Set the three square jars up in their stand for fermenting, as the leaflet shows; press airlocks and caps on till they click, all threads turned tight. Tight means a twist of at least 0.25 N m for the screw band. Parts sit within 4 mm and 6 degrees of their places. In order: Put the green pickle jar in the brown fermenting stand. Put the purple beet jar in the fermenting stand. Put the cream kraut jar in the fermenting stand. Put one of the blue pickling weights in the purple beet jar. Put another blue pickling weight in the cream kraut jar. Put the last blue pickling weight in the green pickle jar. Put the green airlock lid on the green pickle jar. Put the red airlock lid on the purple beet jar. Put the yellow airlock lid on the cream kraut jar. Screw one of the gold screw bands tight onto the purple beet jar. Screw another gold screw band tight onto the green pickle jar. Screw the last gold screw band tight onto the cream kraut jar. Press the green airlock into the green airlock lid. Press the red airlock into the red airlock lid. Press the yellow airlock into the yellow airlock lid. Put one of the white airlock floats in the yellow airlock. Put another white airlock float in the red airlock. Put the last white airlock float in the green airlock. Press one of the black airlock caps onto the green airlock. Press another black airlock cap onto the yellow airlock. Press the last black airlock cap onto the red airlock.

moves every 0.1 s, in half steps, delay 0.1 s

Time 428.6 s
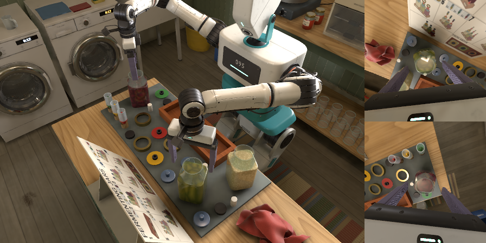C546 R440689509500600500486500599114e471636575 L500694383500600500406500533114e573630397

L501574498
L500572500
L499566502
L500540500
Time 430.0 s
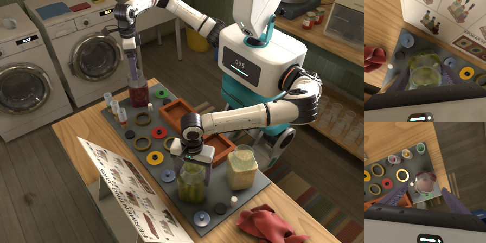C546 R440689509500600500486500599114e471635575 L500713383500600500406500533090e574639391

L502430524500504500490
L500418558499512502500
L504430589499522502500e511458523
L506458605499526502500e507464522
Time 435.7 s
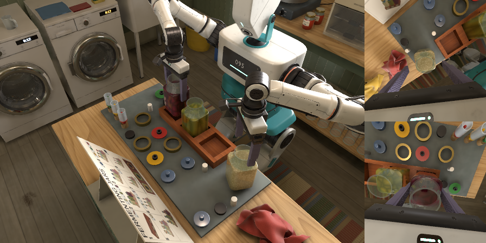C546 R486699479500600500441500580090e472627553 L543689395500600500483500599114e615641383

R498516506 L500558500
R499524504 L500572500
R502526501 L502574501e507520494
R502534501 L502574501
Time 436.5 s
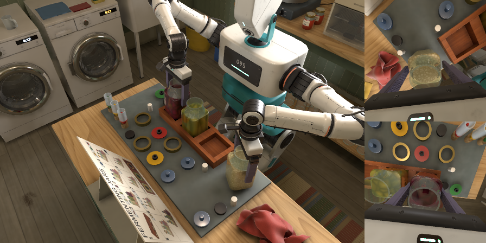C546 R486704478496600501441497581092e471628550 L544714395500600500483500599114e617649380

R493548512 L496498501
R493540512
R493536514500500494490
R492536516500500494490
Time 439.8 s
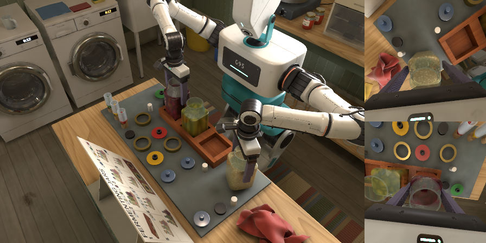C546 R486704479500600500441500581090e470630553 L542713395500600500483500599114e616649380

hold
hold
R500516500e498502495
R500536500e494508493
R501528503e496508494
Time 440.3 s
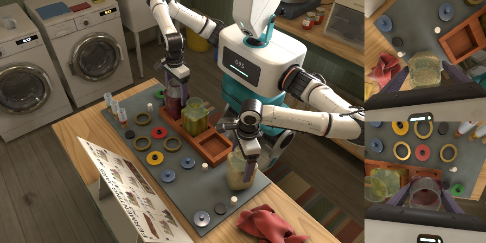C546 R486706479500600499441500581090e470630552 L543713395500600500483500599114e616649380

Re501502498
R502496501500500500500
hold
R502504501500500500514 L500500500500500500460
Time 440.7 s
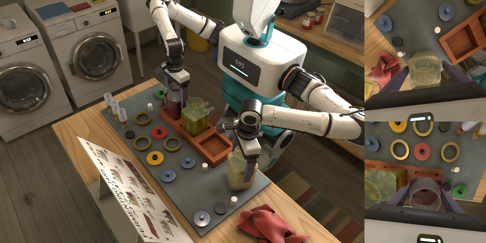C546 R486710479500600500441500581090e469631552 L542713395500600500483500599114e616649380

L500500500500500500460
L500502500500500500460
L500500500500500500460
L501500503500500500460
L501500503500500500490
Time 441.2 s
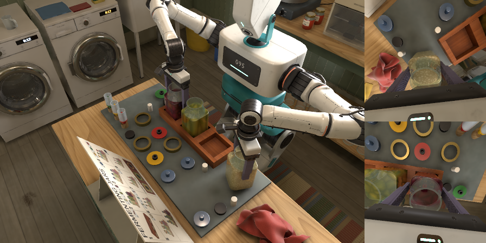C546 R486711479500600500441500581104e469631551 L543713395500600500483500599090e616649380

R499496502 L501494503500500500490
R499470502 L499464504500500500490
R500442500 L496428511500498500500
R501422503e518472509 L481408529499490502500
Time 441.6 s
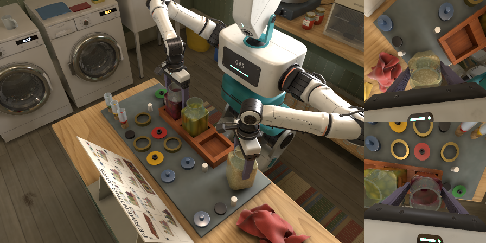C546 R486706479500600500441500581104e470630552 L543709395500600501483500598090e615647380

R498412506e522468510 L468410552497480501500
R491402514e522472515 L457438571498472499500e445442522
R480398525e520478522 L448470583500468500500e437450526
R463412544e512492536 L449496588500466500500e433458526
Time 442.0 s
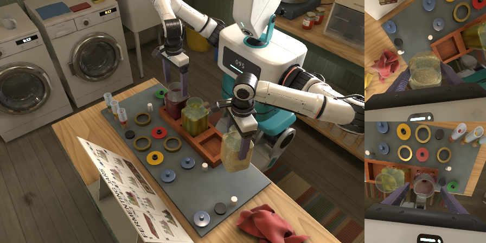C546 R485689480500600500441500581104e474625555 L536695405500600500469500595090e607638383

R451438559e504504548 L449506588499466502500e430464528
R455482552 L451508580499470502500e434470529
R470516536 L460506568502474501500e442474530
R485518518 L477502539502484501500e467486520
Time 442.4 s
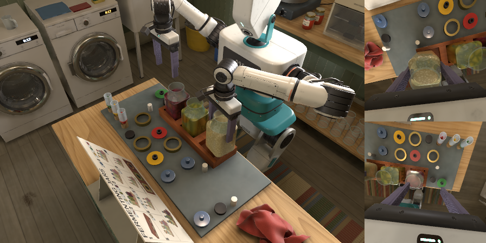C546 R476676491500600499441501581104e474626566 L524698426500600499444501583090e589629391

L491496512e491496507
R502500501 Le502498501
hold
hold
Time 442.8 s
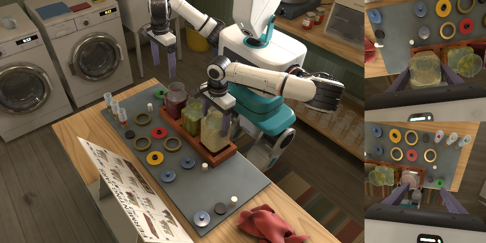C546 R475678493500600500441500581104e474627566 L522699429500600500441500580090e588629392

hold
L504492501
L506492500
hold
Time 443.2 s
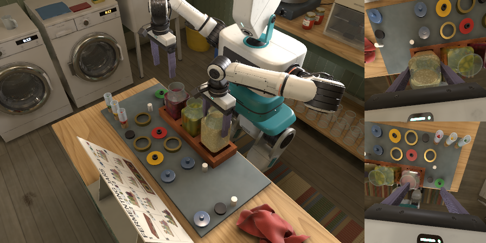C546 R474678493500600500441500581104e474627566 L523699429500600500441500580090e588629392

hold
L500494500
L498504499
L498516499
R500500500 L498524499
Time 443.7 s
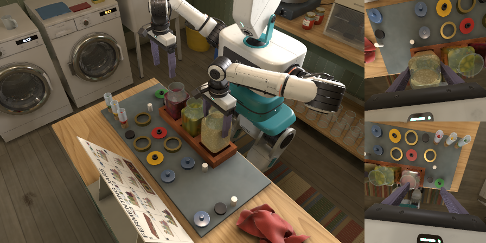C546 R474678493500600500441500581104e474627566 L523700429500600500441500580090e588629391

L500526500
L502528501e495508496
L502528501e494506498
L501514503e496504499
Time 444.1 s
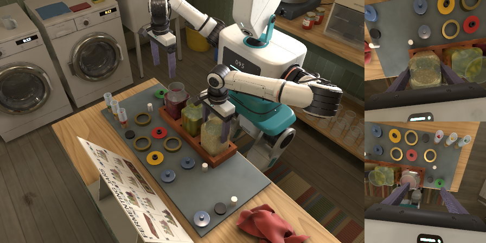C546 R474678493500600500441500581104e474627566 L522707428500600500441500580090e587632390

L499498502e497500501
Le497500501
hold
L500504500500500500514
hold
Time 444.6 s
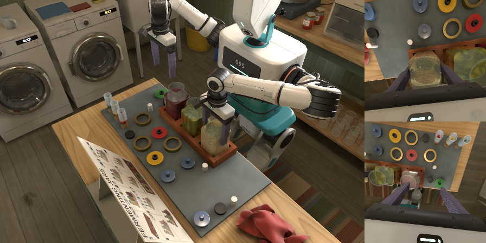C546 R474678493500600500441500581104e474627566 L522710428500600500441500580090e586632390

hold
hold
L502496501
L502470501
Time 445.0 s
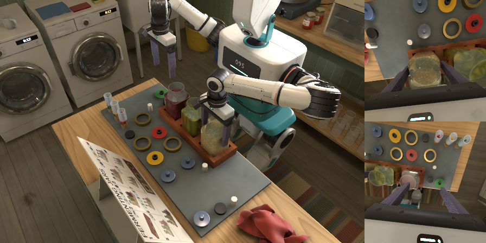C546 R474678493500600500441500581104e474627566 L522710428500600500441500580104e586633390

L500438500e512476513
L500414500e515468518
R502500494500500500460 L499402496e512470519
R509508465500500500460 L494402475e510476514
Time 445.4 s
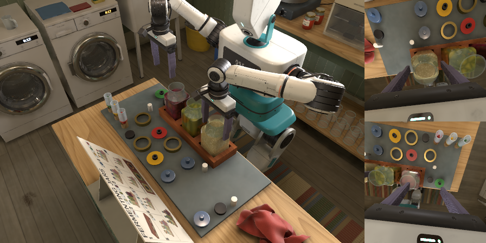C546 R474678493500600500441500581104e474627566 L522695428500600500441500580104e589627393

R518518432500500500460 L489416449e507486509
R524526405500498500460 L481466418e503508492
R530530390500500500465 L477520396500500500460e500530477
R530532383 L477556389500500500460e500540472
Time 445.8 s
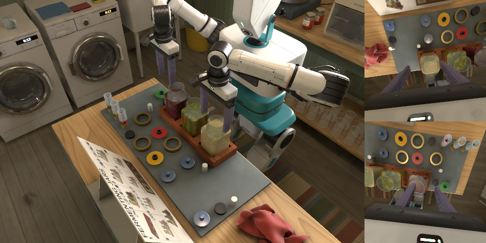C546 R478681480500600500441500580055e474625554 L520681418500600500441500581104e590626393

R530532383 L478568392498500499460
R531530386 L477570396
R529530385e529514391 L477570396
R530530383e540520391 L477572396499500502460
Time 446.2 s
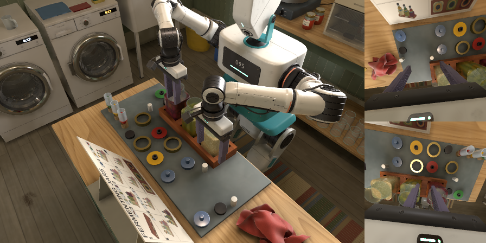C546 R485688454500600501441499581039e477625528 L515695394501600501441500581087e589635387

R530532383e546530391 L477572394499500502474
R529542387 L477572394
R526554394 L476570397
R522574412 L478562409
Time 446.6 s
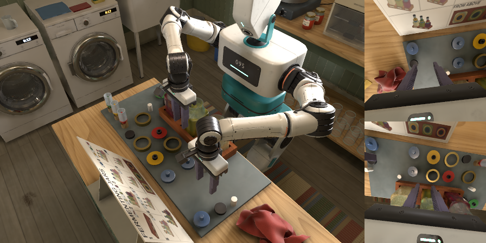C546 R491696429500600501441499581039e488632503 L510710371500600501441499581045e584645384

R517590432 L481552423
R509592458 L488530457
R501582479 L494510487
R498548493
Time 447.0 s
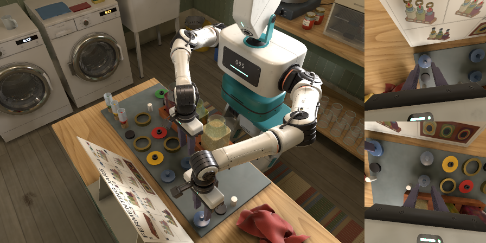C546 R496717414500600501441499581039e495648488 L506721355500600501441499581039e576653384

hold
R500500500
R500500500
R500504500
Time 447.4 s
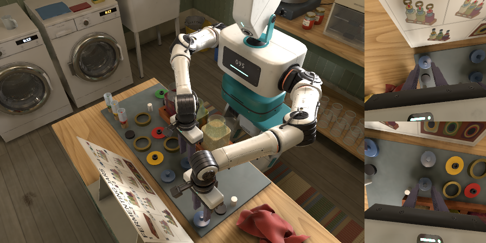C546 R496720413500600500441500581039e494649488 L506721355500600500441500581039e576653384

R500518500
R502534501
R500540500
R498536499500500500461e501508498
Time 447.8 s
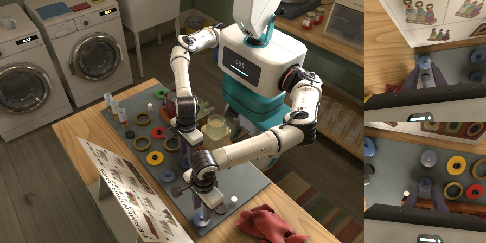C546 R496725413500600500441500581039e494651488 L506721355500600500441500581039e576653384

R499522502e500502500
hold
hold
hold
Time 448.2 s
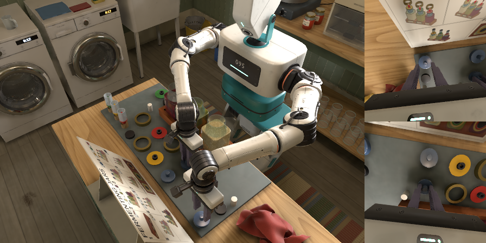C546 R496729413500600500441500581016e493652488 L506721355500600500441500581039e576653384

hold
R500492500
R500458500
R500418500
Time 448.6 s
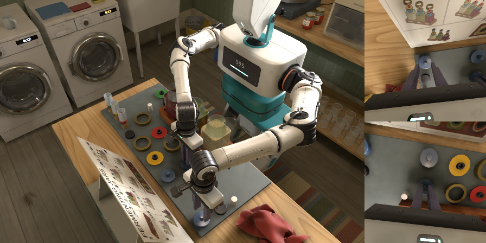C546 R496728413500600500441500581015e493652488 L506721355500600500441500581039e576653384

R501388504
R500376513
R496376535e495450532
R491386560e477436556
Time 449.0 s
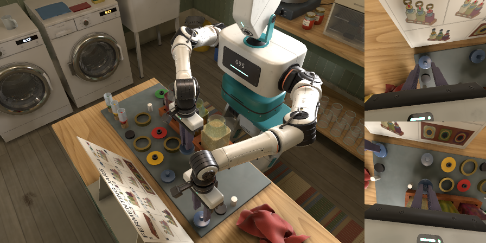C546 R496703415500600500441500581015e496643490 L506721355500600500441500581039e576653384

R485404586e462428580
R483422605e453436598
R483438615e451448610
R483448622e456460614
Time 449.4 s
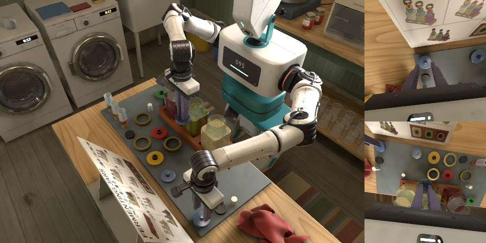C546 R492682438499600499441501581015e486625513 L506721355500600500441500581039e576653384

R482452625e462470614
R482454625e471480615
R482466625e475490614
R481486621e476504611
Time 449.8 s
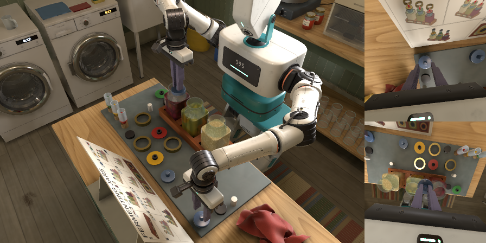C546 R488672466499600499441501581015e478620539 L506721355500600500441500581039e576653384

R487524589e475518585
R494554551e477524551
R496544522
L501502498
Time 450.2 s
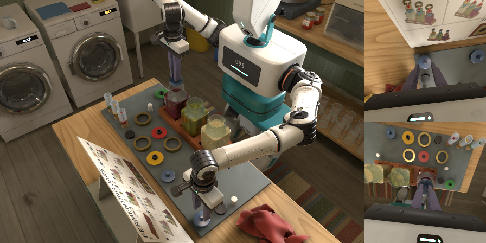C546 R486678479500600500441500581015e475623551 L506721356500600500441500581039e576653384

hold
hold
R502520501
R502542501 L500502500
R502550501 L500518500
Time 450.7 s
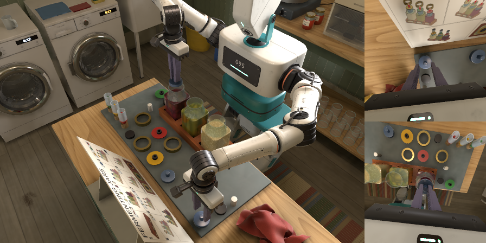C546 R486682479500600500441500581015e473626552 L506721355500600500441500581039e576653384

R500550500 L500534500
R500552500e492512504 L501540498
R500552500 L498534499
R500532500 L500520500
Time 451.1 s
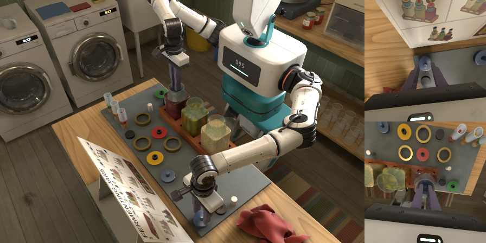C546 R486694479500600500441500581015e471629552 L506728355500600500441500581039e576657383

R500510500 L500506500
hold
hold
R500506500500500500510 L500500500500500500461
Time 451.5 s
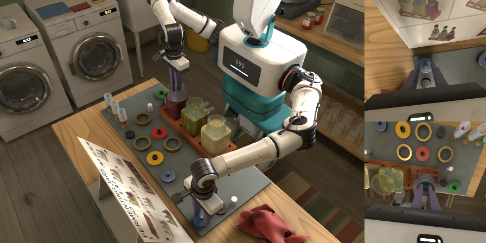C546 R486696479500600500441500581015e470629552 L506729355500600500441500581039e576657383

R500506500500500500509
hold
hold
hold
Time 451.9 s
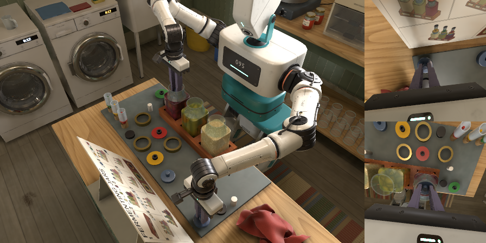C546 R486696479500600500441500581024e470630552 L506729355500600500441500581015e576657383

hold
R500492500 L499494502
R500464500 L501464504
R499434502 L502432513e504462508
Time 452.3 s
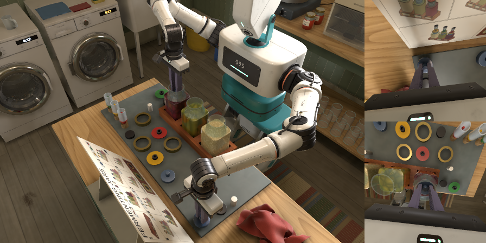C546 R486693479500600500441500581024e471629553 L506726356500600500441500581015e576655383

R494422517 L507412539
R482430536 L515410565
R464474568e501510568 L520418584
R450522595500500500521e492538597 L522430596
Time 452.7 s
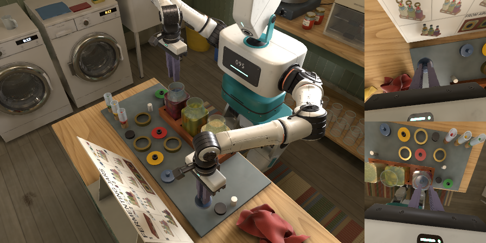C546 R483680485500600500441500581024e473627556 L508710366499600499441500581015e581647384

R443546609e491560607 L522436604
R442554611e498570606 L523440606
R445564603e506574600 L526440603
R451578593 L526440603
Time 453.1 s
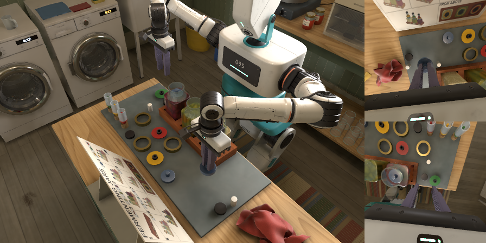C546 R470692511500600499441501581045e472643584 L514694391499600499441500581015e589636387

R469602561 L523442604
R486622527 L523442606e503458527
R495618507 L523444606e499456532
R499596502 L523450604e497460531
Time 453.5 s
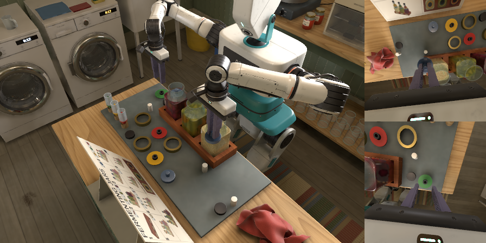C546 R465714519501600500441500581045e473654593 L519683411499600499441500581015e591629391

R500554500 L521474589
R501518498 L516500568
L510508538
hold
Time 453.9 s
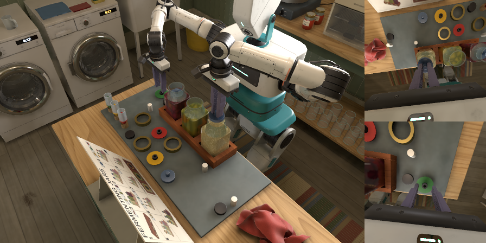C546 R465724519500600500441500581045e472658594 L523679428500600499441500581015e590623396

hold
hold
L499520502
L501542503
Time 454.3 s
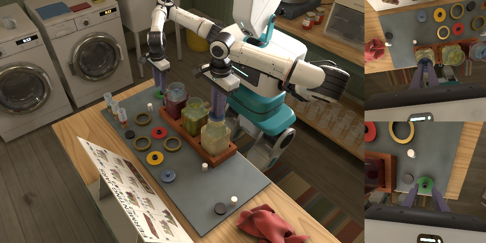C546 R465724519500600500441500581045e472658594 L523679429500600500441500581015e590623396

L502550501
L500550500e498510493
L500552500
L500550500
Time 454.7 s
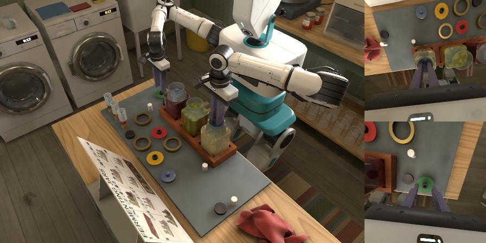C546 R465724519500600500441500581045e472658594 L523691429500600500441500581015e589626393

L500532500
L500510500
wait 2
L500504500500500500510
L500502500500500500509
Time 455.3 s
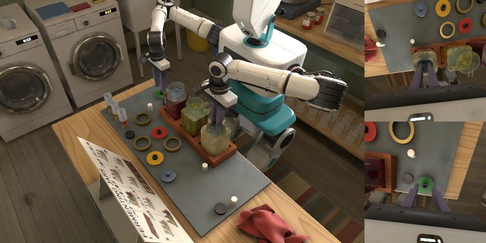C546 R465724519500600500441500581045e472658594 L523696429500600500441500581015e589628392

hold
hold
L500482500
L500450500
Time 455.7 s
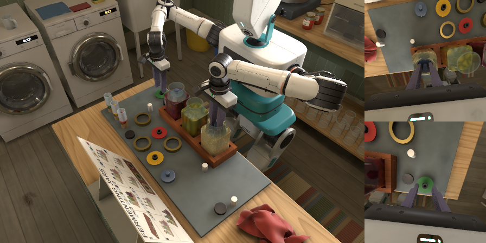C546 R465724519500600500441500581045e472658594 L523696429500600500441500581024e589628392

L492430497e502476518
L479428488e492476523
L456462473e473492516
L431516456e452516504
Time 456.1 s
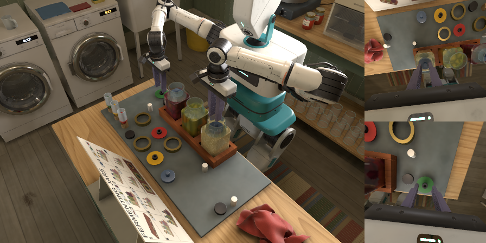C546 R465724519500600500441500581045e472658594 L520682427500600500441500581024e589624395

R498500499 L416558444500500500515e439532499
L409574439e434538501
L409576441
L409576441
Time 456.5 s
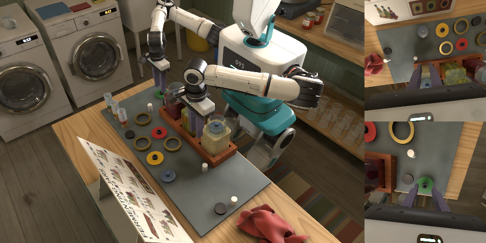C546 R465724519500600500441500581045e472658594 L502694415501600501441500581024e576630396

L409576439
L409578439
L420580450
L445582465
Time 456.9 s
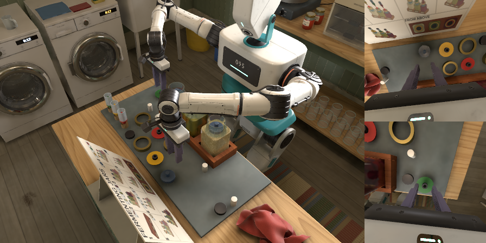C546 R465724519500600500441500581045e472658594 L482710402501600501441500581039e559642399

L470562478
L486530491
hold
hold
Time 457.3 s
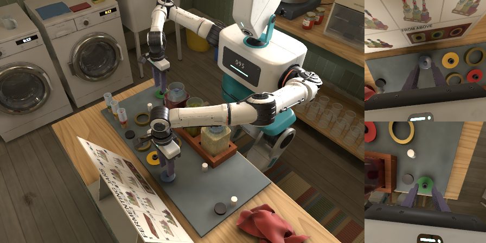C546 R465724519500600500441500581045e472658594 L477721399500600500441500581039e551652402

hold
L500518500
L500534500
L500542500
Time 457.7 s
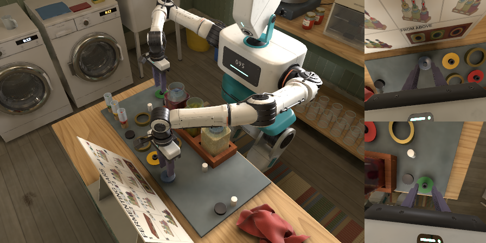C546 R465724519500600500441500581045e472658594 L476723399500600500441500581039e552652402

L501536498500498500461e499510497
L500520500
L499506502
hold
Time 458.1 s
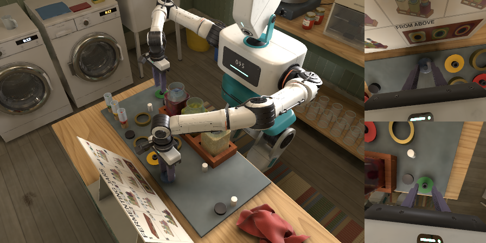C546 R465724519500600500441500581045e472658594 L476729399500600500440500580039e551654401

hold
hold
L500494500
L502462501
